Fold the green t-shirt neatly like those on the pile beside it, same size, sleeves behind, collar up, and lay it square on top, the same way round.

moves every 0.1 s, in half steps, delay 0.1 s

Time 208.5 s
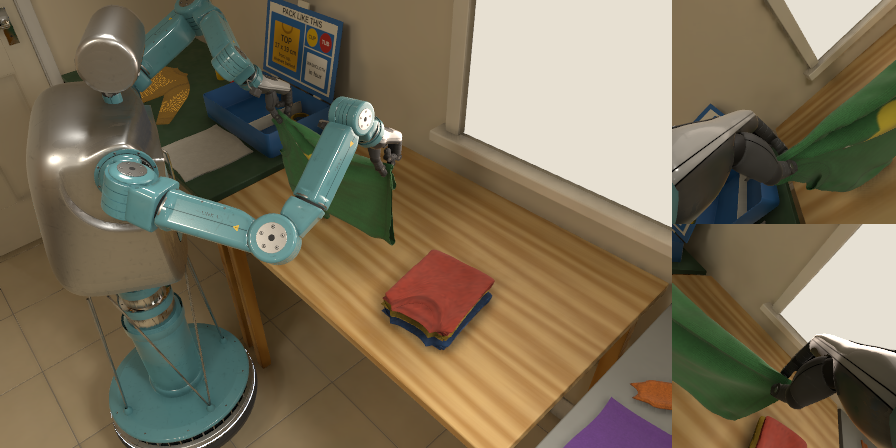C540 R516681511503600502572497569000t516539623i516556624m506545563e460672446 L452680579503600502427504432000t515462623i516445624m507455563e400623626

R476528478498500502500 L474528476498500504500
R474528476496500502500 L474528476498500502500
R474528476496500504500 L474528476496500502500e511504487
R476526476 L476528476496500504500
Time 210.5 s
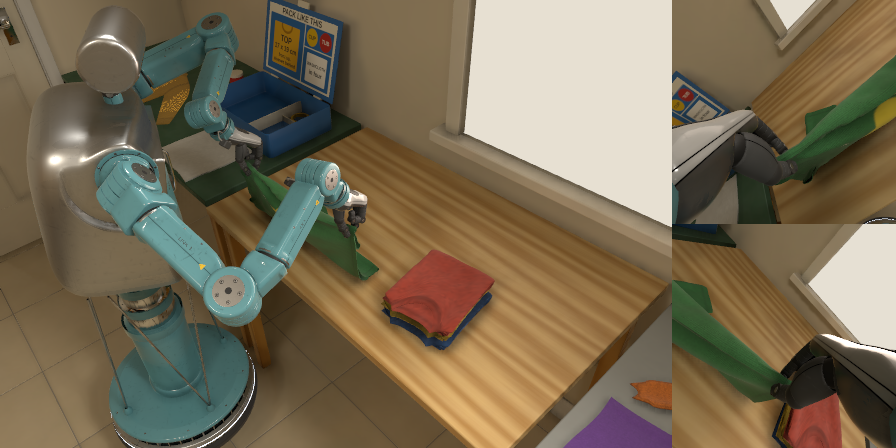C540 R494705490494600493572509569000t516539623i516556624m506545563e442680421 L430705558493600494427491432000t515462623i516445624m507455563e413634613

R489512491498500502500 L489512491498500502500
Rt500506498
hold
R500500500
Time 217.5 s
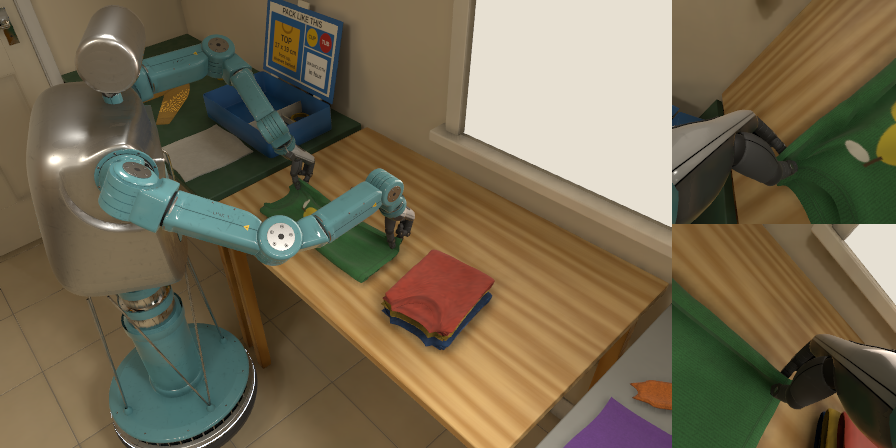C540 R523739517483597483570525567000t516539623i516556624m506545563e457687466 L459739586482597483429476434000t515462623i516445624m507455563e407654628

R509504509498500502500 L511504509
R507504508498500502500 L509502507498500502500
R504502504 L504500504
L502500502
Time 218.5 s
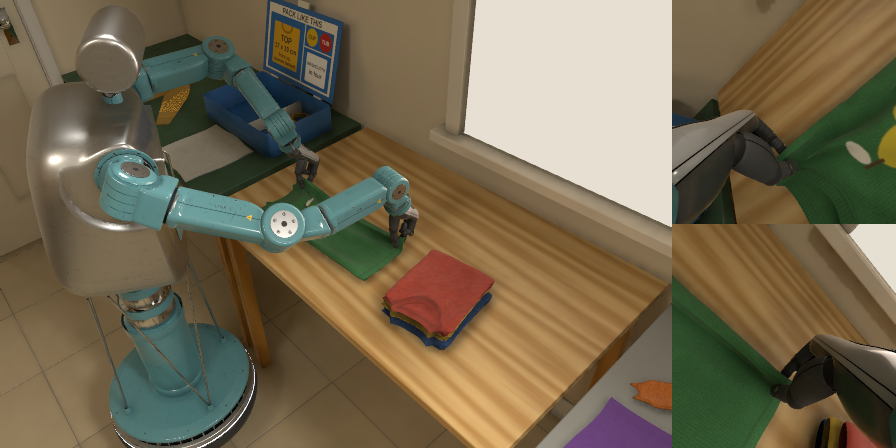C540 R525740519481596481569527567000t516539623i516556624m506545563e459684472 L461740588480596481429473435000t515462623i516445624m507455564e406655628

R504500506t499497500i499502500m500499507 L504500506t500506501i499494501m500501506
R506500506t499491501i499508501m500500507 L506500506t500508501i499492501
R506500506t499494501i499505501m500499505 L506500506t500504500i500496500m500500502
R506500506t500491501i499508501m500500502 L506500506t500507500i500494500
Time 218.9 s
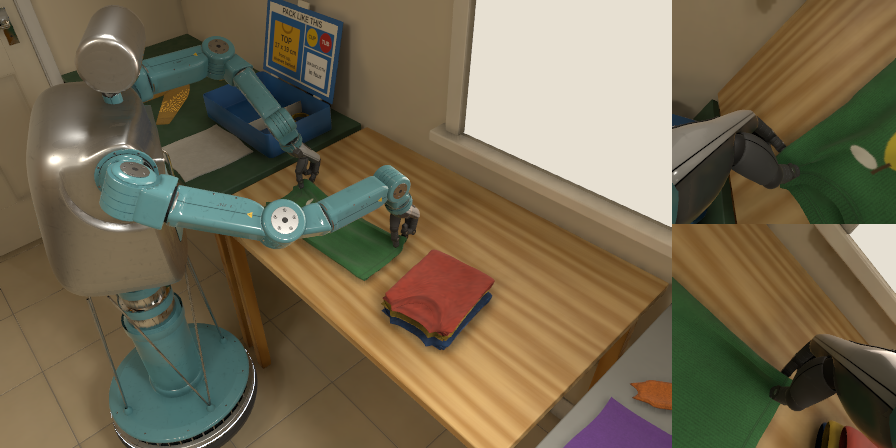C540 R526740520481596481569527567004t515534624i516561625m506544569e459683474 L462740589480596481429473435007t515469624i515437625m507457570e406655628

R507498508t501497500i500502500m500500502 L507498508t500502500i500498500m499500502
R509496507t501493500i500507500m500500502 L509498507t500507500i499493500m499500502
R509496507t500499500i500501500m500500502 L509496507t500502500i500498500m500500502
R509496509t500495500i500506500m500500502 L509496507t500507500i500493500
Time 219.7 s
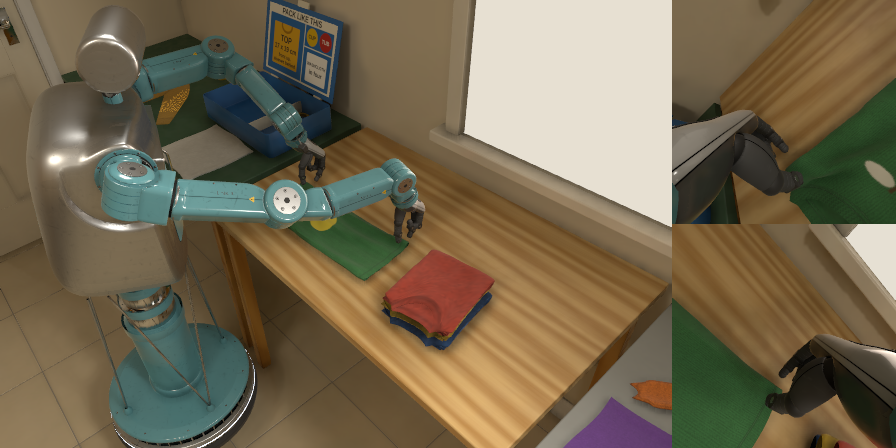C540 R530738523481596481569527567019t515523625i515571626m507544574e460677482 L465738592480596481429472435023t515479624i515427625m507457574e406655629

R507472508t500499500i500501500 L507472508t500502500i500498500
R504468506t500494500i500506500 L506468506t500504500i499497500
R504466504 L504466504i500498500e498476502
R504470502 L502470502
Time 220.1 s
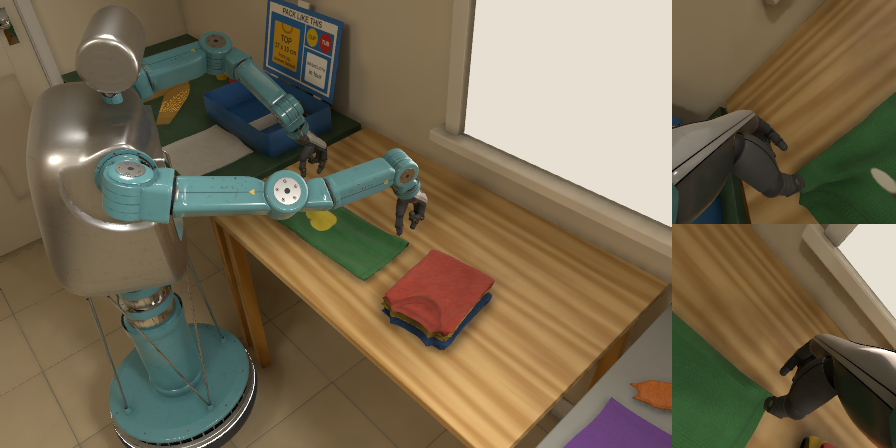C540 R531732525481596481569527567026t515519625i515575626m507544574e461673485 L467732594480596481429473435028t515483624i515423625m507457574e406652629

R502476502 L502476502
R500486502 L502486500
R500494500 L500494500
hold
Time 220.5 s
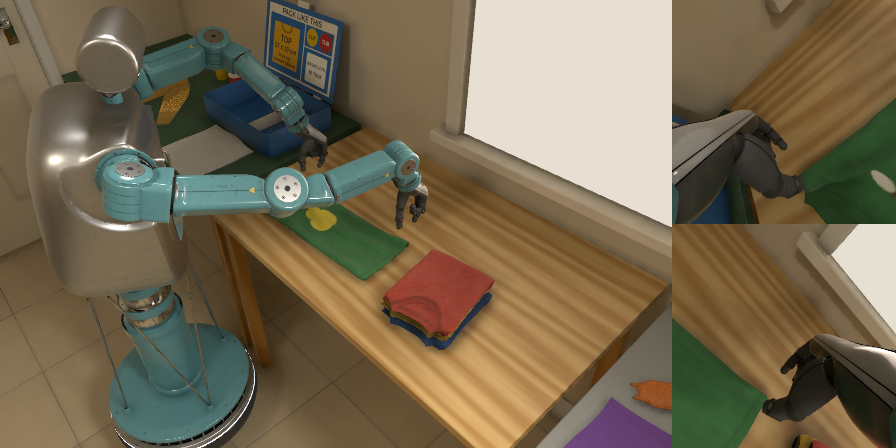C540 R531728525481596481569527567030t515516625i515578626m507544574e462671485 L467727594480596481429473435030t515484624i515422625m507457574e405649630

hold
R494498496502506500500 L504498498500504498500
R485496493504512500500 L508496493500510498500
R479496491504516500500 L509494489502514496500
R475494492504518500500 L511494489502516496500
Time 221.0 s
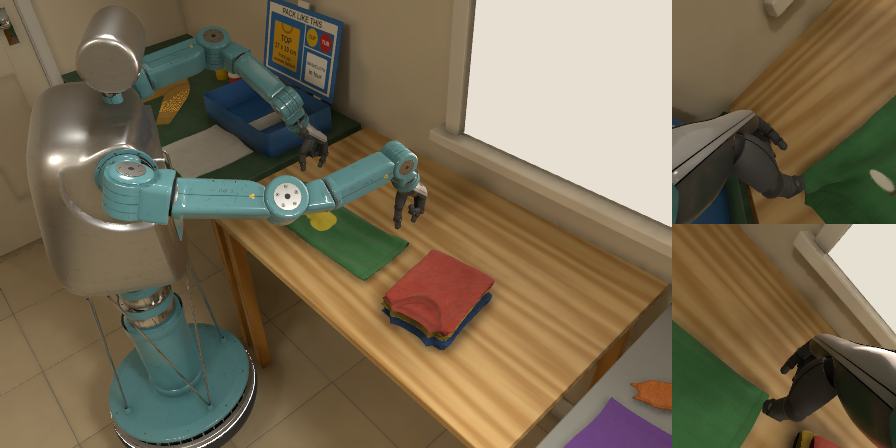C540 R530727524480597483572526564030t515516625i515578626m507544574e462675480 L468727593480596482427473437030t515484624i515422625m507457574e405649630

R473492490506518500500e494526446 L511494489502518494500
R473492490506518500500 L511494489500518494500
R471494488506520500500 L513494485500518494500
R469496490506522500500 L513494487502520494500
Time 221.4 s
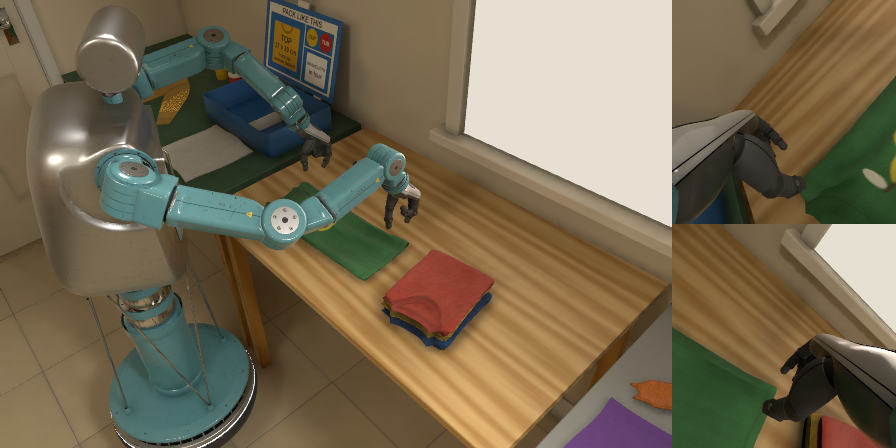C540 R524726522479597489580523555030t515516625i515578626m507544574e460681469 L470725591482597485419477447030t515484624i515422625m507457574e405648629

R469494490508524497500 L515494483502522494500
R467492488508526497500 L515494483500522494500
R465494488508526497500 L515494481500524494500
R465496490506526498500 L515494481500524494500
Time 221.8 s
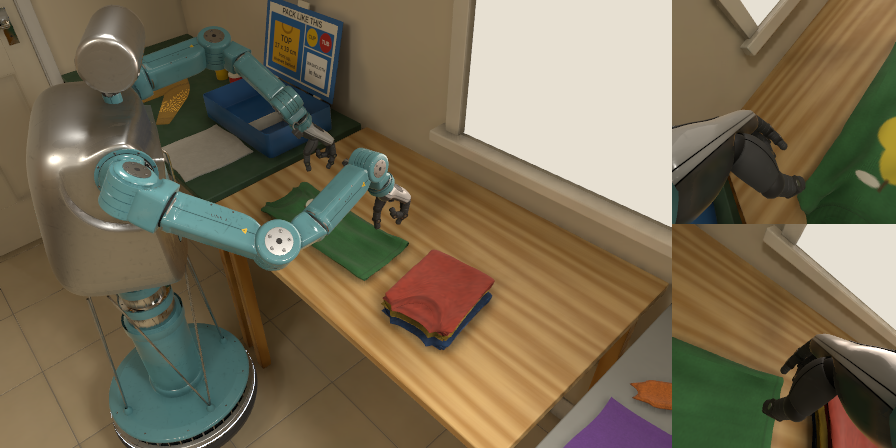C540 R518724520480598498589519541030t515516625i515578626m507544574e457687459 L474724588484598488411481460030t515484624i515422625m507457574e406648629

R463496491506526498500 L517496479500526494500e504496496
R463494491508528497500 L517496479497526492500e504496496
R463496491508528497500 L518496477497526492500
R461496493506528496500t500499500 L518496477498526494500
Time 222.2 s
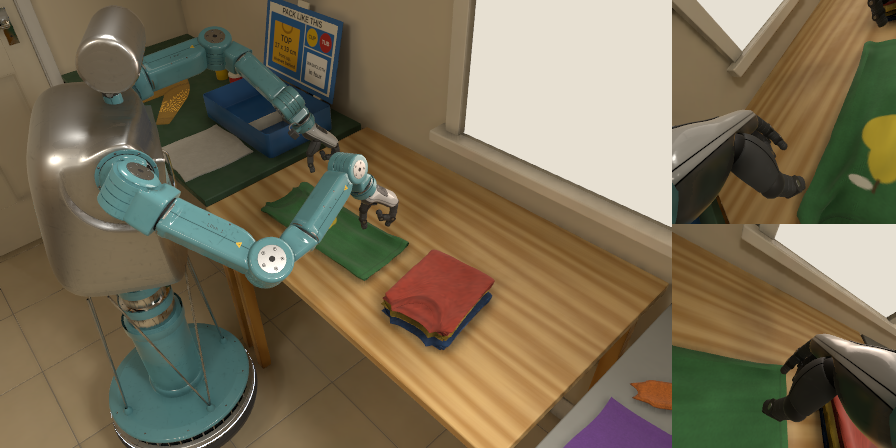C540 R510723519483598507596515523030t515516625i515578626m507544574e453692452 L477723584486599491404485478030t515484624i515422625m507457574e407648628

R459500493506530496500 L516498475500528494500
R460500495506530496500 L516498475498528494500
R460500497506530496500 L516500471498530494500
R458500499504530496500i500501500 L518500469498530494500
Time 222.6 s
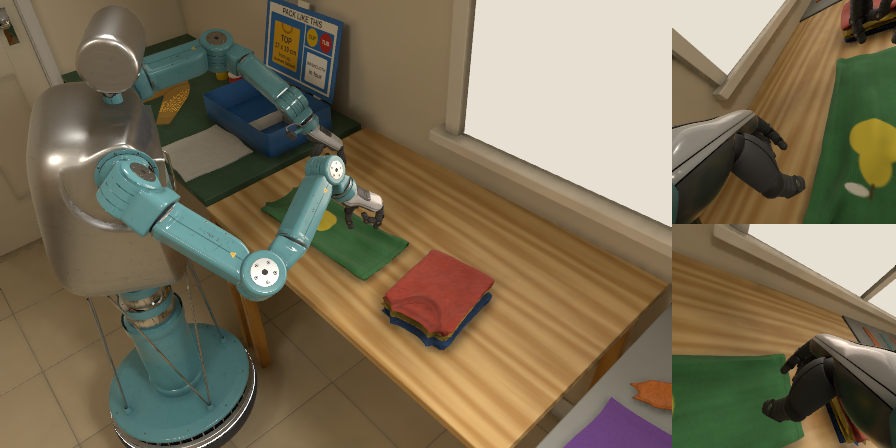C540 R502723517489598515599511503030t515516625i515578626m507544574e449696449 L481723578489599492401489497030t515484624i515422625m507457574e408650626

R452502507504532494500 L520502465496530496500
R447504514504534494500 L521502462496532496500
R445506520505534492500e486524525 L521504460494532494500
R444506524505532492500t500499500 L523504458494532494500t501501500i500499500
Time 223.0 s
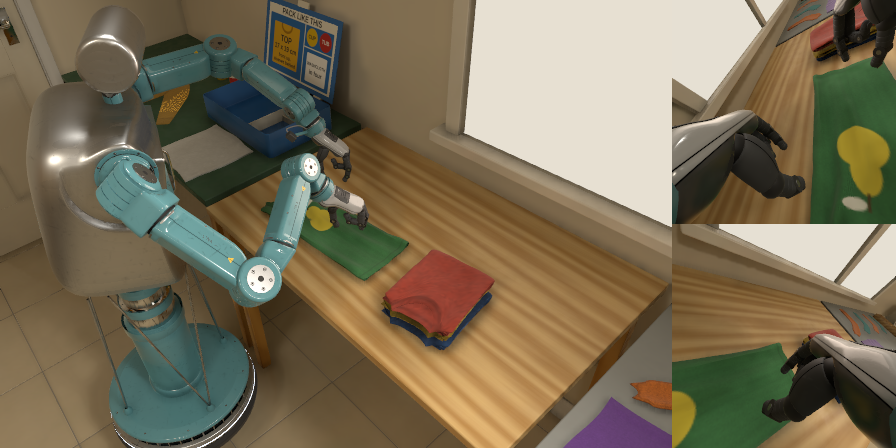C540 R491723519499598520597506476031t515515625i515579626m507544574e444703451 L486723570491599492403493523030t515484624i515422625m507457574e411654622

R444506526503532492500 L521506458494532496500
R446504534504530494500e511498537 L519506461494532496500t500501500
R454504535506524494500e561432514 L518508469494526496500
R465506522504520496500e584392502 L514506475496520496500
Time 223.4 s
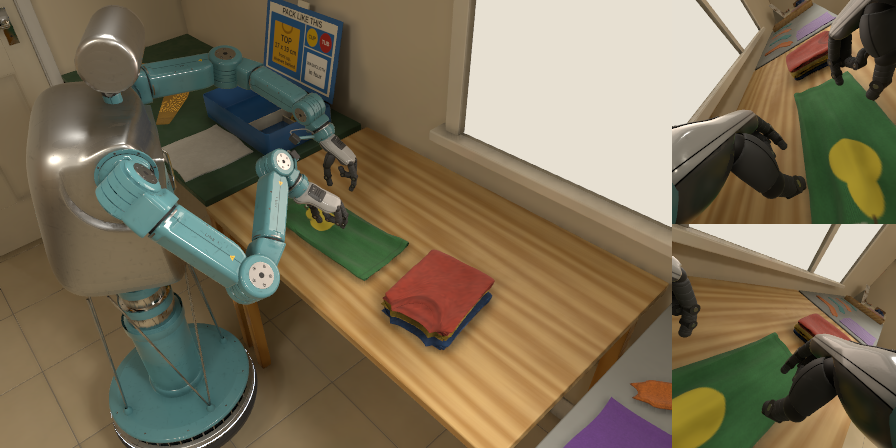C540 R481724525509597523590502457032t515515625i515579626m507544574e444705457 L489724562491599490410496543031t515485624i515421625m507457574e414659617

R472510508500520498500e571398513 L512506477496518496500t500501500
R473508510500522498500e552414532 L510506477496520498500
R471508516502522498500e539424547 L510508477496522498500
R475510514504520498500e527440546 L511510481498520498500
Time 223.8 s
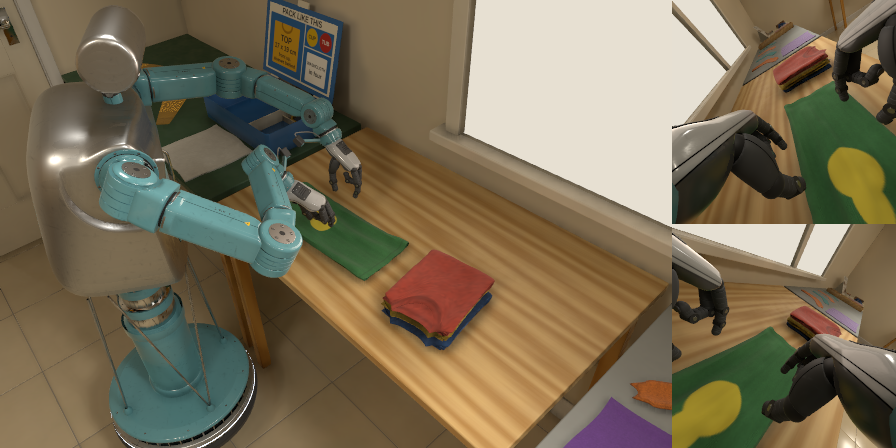C540 R474726529517596522583499444032t515515625i515579626m507544574e458685461 L492725557491599488417499556031t515485624i515421625m507457574e416664612

R483510509502518498500e517460539 L507510485498516498500
R490510507502514498500e508480530 L503510492498514498500
R494510504502510500500e501494518 L502512496498512498500
R498516502500508500500e497506510 L502518500500508498500
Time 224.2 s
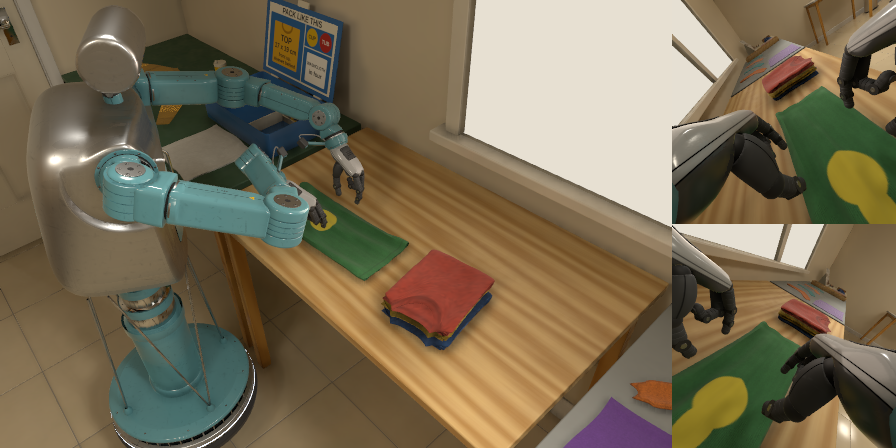C540 R471728531522595522575498434032t515515625i515579626m507544574e462676470 L494727554490599487425501566032t515486624i515421625m507457574e417668606

R500522500500508500500e495512508 L500522500500508498500
R500526500500506500500 L500526500500506500500
R498528500500506502500 L502528500500504500500
R500528500 L500528500502504500500
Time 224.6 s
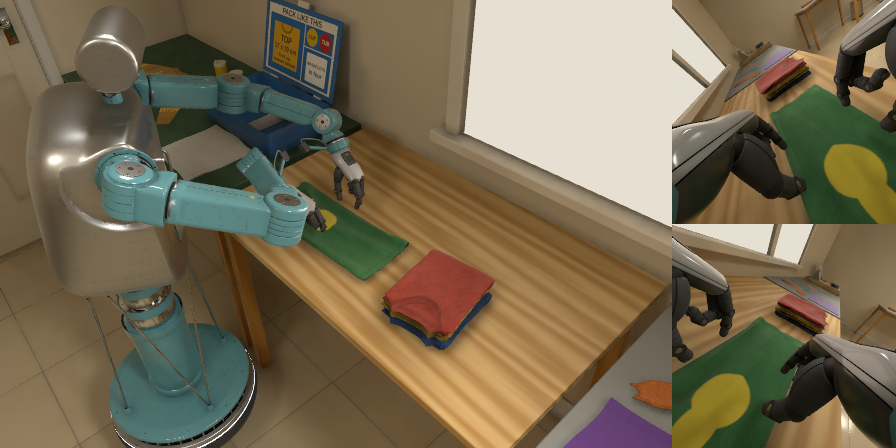C540 R470732531524595521571498430032t515515625i515579626m507544574e461678471 L494732554490599487429502571032t515486624i515421625m507457574e418671603

R500524500500504500500 L498524500
R500514500 L500514500500502500500
hold
hold
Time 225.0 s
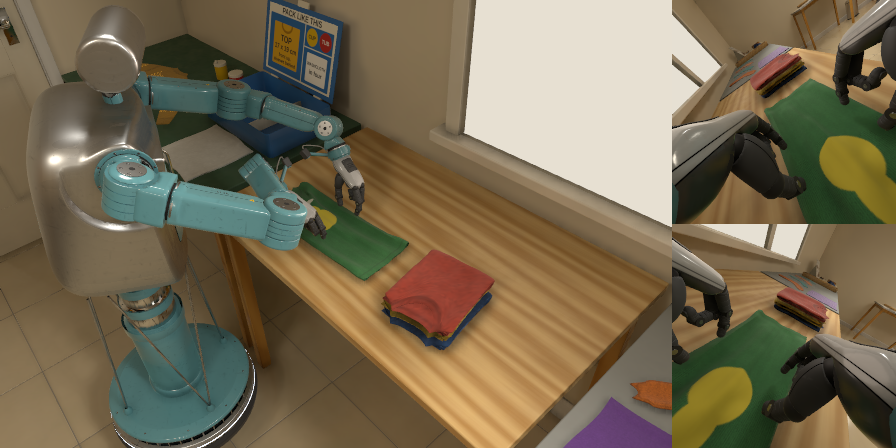C540 R470737531524595520569498428032t515515625i515579626m507544574e460681472 L494737554490599488431502572032t515486624i515421625m507457574e418674600

hold
R500504500 L500504500
R500510500 L500510500
R500514500 L500514500
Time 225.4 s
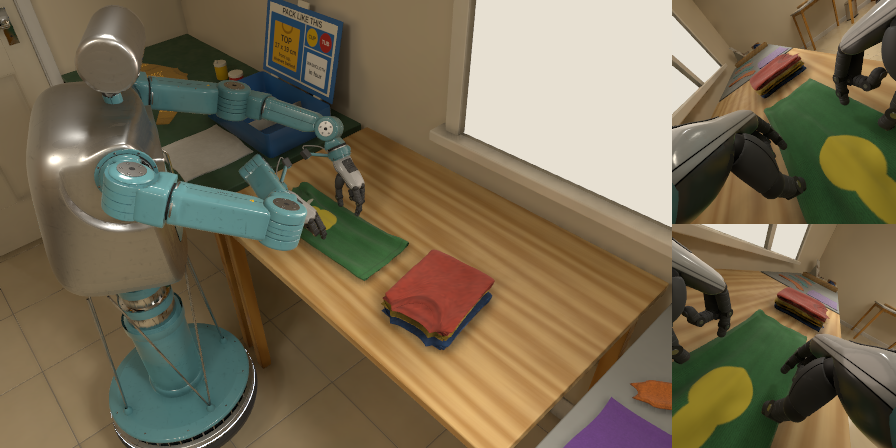C540 R470737531524595520569498428032t515515625i515579626m507544574e460681472 L494737554490599488431502572032t515486624i515421625m507457574e418674600

R500516500 L500516500
R500518498 L498518500
R498518498 L498520500
R498516500 L500516500
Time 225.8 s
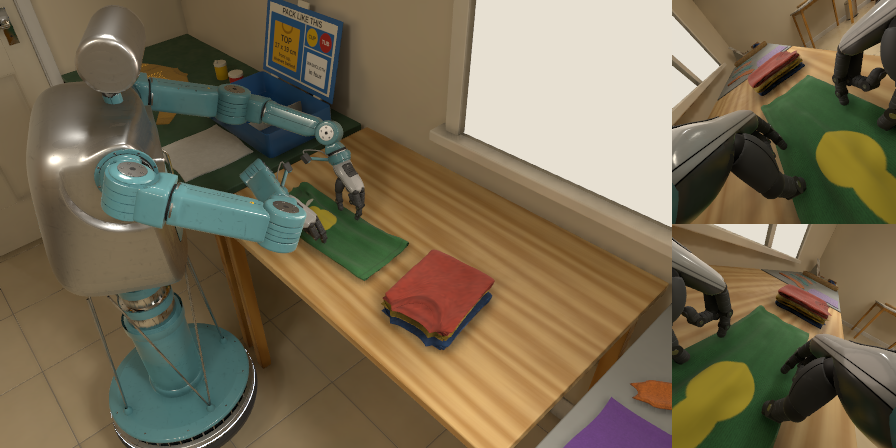C540 R470741531524595520569498428032t515515625i515579626m507544574e459683472 L494741554490599488431502572032t515486624i515421625m507457574e417677598

R500512500 L500512498
R500508500
L500506500
hold
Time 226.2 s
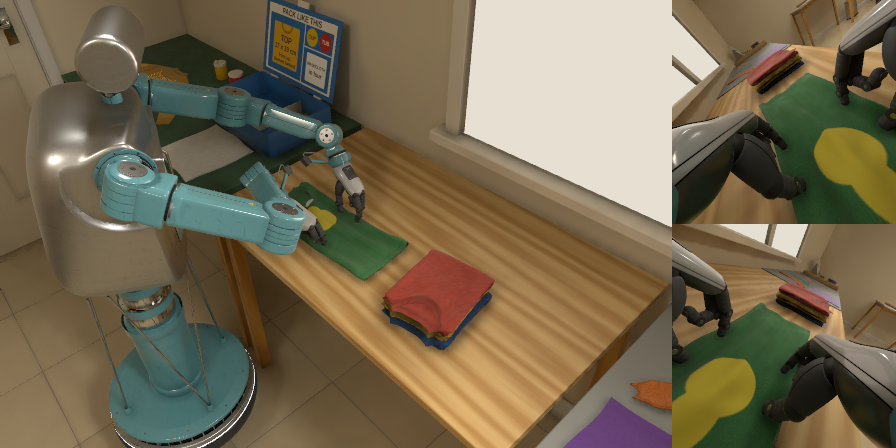C540 R470743531524595520569498428032t515515625i515579626m507544574e459684472 L494742553490599488431502572032t515486624i515421625m507457574e417677596

L500504500
Lt500498500i500501500
Rt500505499i500495499 Lt500496500i500504500
Rt500509499i500491499m500500497 Lt500491499i500508499m500500497
Rt500510499i500490499 Lt501488499i501511499
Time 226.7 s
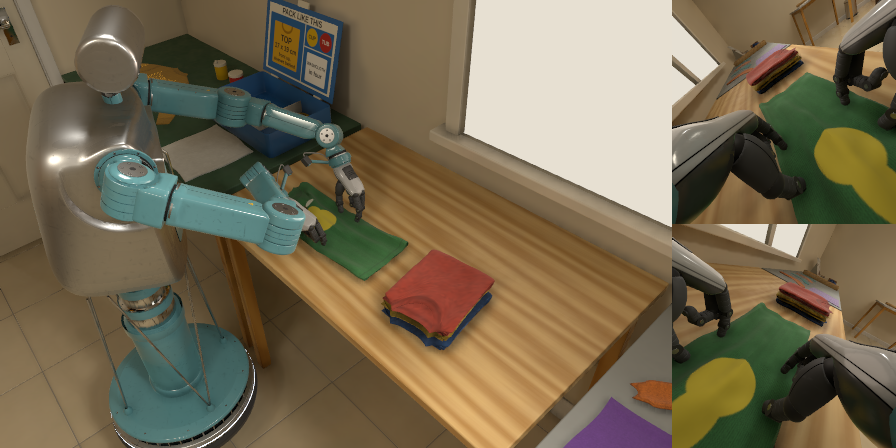C540 R470743531524595520569498428029t515516624i515577625m507544574e459684472 L494742553490599488431502572030t515485624i515423625m507457574e418677596

Rt500510499i501491499m500500497 Lt501489499i501509499m500500497
Rm500500497 Lt500492499i500506499m500500497
Ri500497500m500500497 L500504500i500503500m500500497
Rt499500500i499500500m500500499 Lt500499500i499500500m500500499
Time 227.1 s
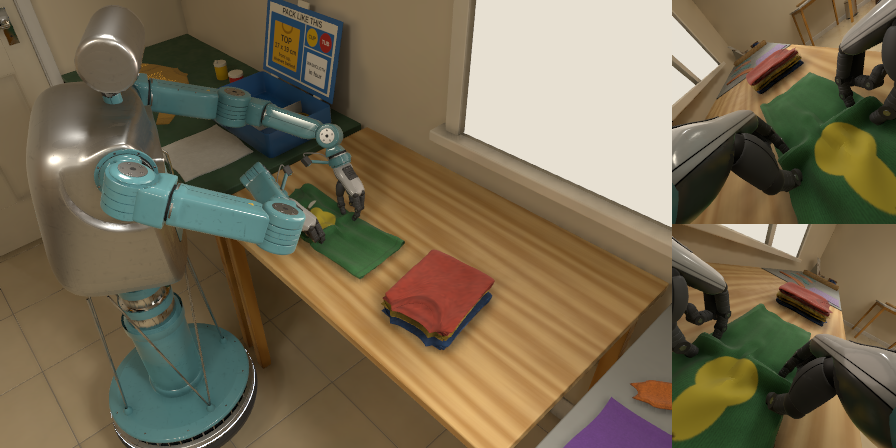C540 R470743531524595520569498428015t516526623i516568624m507544570e459684472 L494743553490599488431502572015t516474623i516433624m507457570e417677596

Rt499496501i499503501m500500505 Lt499504501i499496501m500500505
Rt499495501i499504501 Lt499505501i499494501m500500503
Rt499497501i500502501 Lt499504501i500496501m499500504
Rt499502500i500498500 Lt500498500i501503500
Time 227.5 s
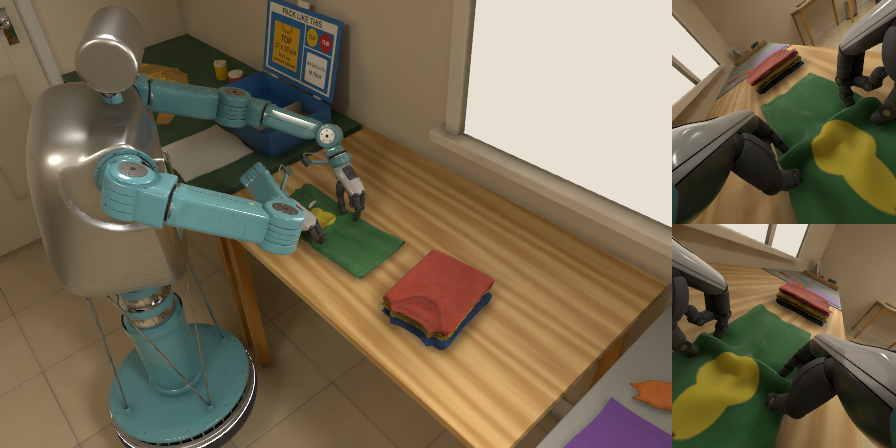C540 R470743531524595520569498428018t516524624i515570625m507544574e459684472 L494742553490599488431502572018t516476624i515429625m507457572e418677596

Rt500507499i501494499m500500498 Lt500494499i501509498m500500499
Rt500508499i501492499m500500497 Lt500491499i501511498m500500497
Rt500508498i501493498
Rt500507499i500493499m500500497 Lt500494499i500505499m500500497
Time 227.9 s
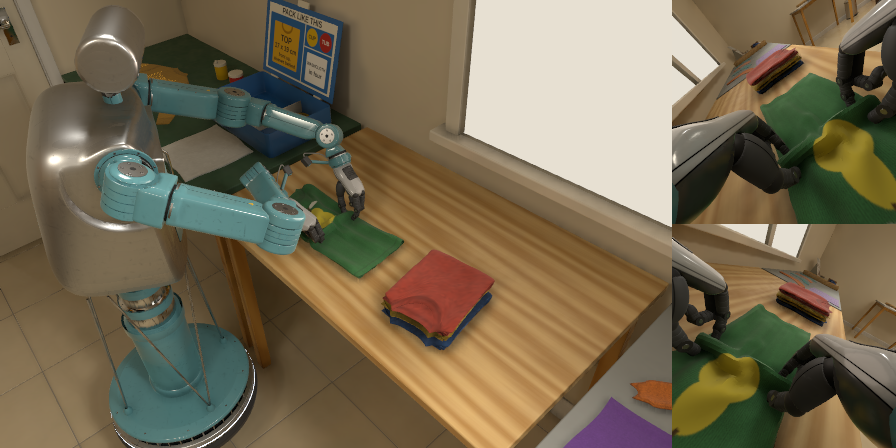C540 R470743531524595520569498428009t516530623i516564624m507544572e459684472 L494743553490599488431502572008t516470623i516437624m506457571e417677596

Rt500506499i500495499m500500497 L500504500t500495499i500504499m500500497
Rm500500497 Lt500495499i500504499m500500497
R502504500t499504499i500497499m500500497 Lm500500497
Ri500497499m500500497 Lt500496499i501504499m500500497
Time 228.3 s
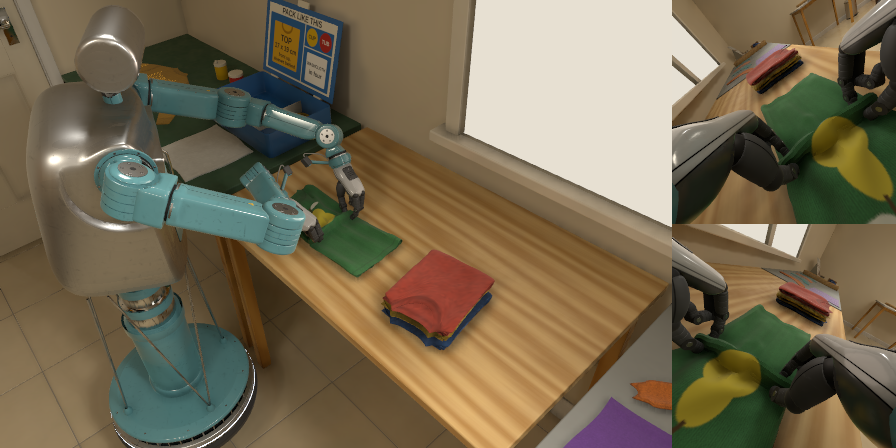C540 R470743531524595520569498428001t516535622i516559623m507544568e459684472 L494743553490599488431502572002t516466623i516441623m506457567e417678596

Rt499504499i500496499m500500497 Lt500496499m500500497
Rm500500497
Rm500500497 Lt500496500i500503500m500499498
Rt500504499i501496499m500501498
hold
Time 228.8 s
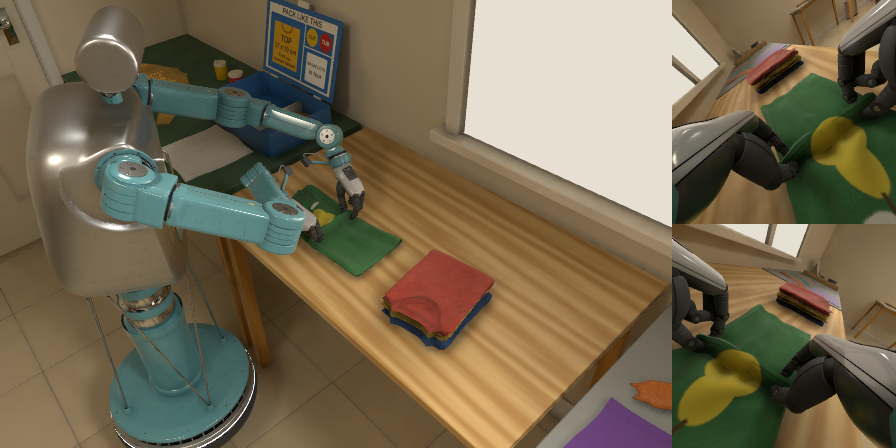C540 R470743531524595520569498428000t516536622i516558623m507544564e459684472 L494743553490599488431502572000t516465622i517442623m506457564e417678596

L500504502t499495499i500505499m500499499
hold
Li501506499
L500504500t500495499
Rt500504499
Lt500494498i501506498
R500504498 Li501507498
Lt500494498
R500504500
Re502494504
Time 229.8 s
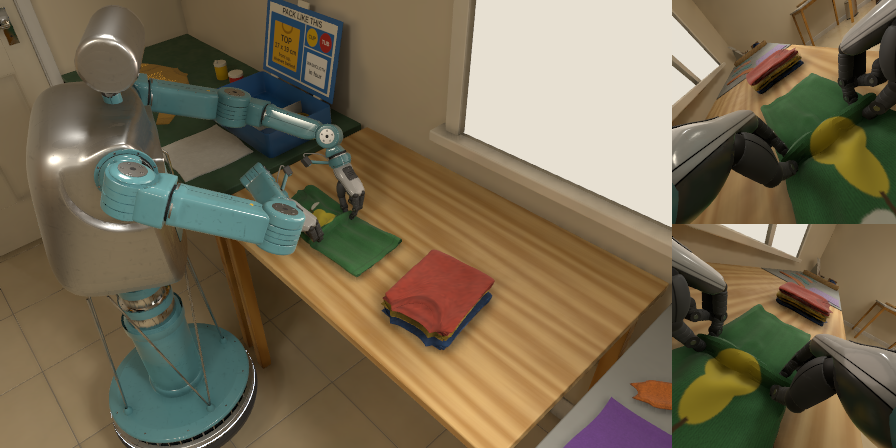C540 R470743531524595520569498428000t516537622i517558623m507545563e459684472 L494743553490599488431502572000t516463623i517444624m506455562e417678596

hold
Ri500496499
hold
hold
R500496500t500504499 L500496500
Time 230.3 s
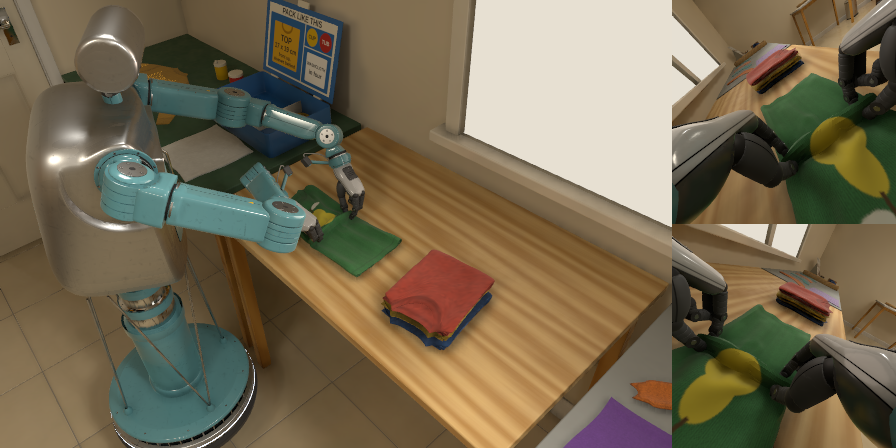C540 R470743531524595520569498428000t516537622i516558623m507545563e459683472 L494743553490599488431502572000t516463623i517444624m506455562e417678596

R500488500 L500488500
R502484500i501495499 L500484502
R500484500t500505499 L500484500
R500490500 L500490500
